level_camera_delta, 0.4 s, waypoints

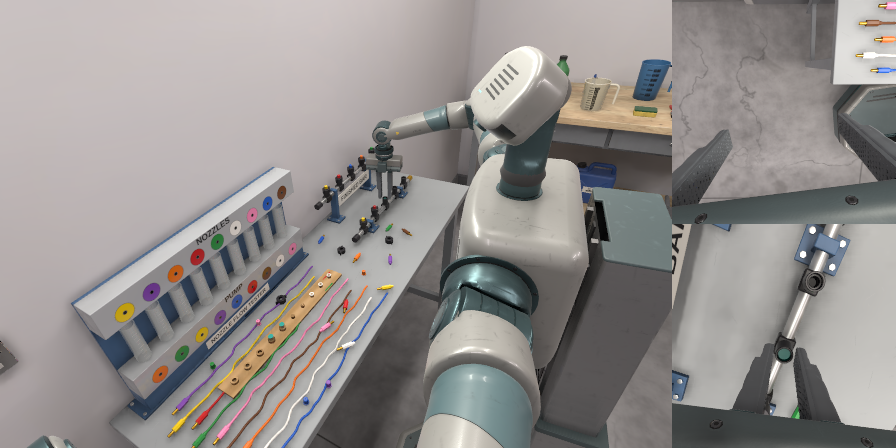R 124 803 1325, 0 100 0, 95 0 -32, 25. L -289 615 141, 0 100 0, 40 0 91, 128. Base. Camera 876, -5 57 82, 100 9 0

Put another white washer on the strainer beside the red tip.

R485468474500498500500 L500500500 B500500500
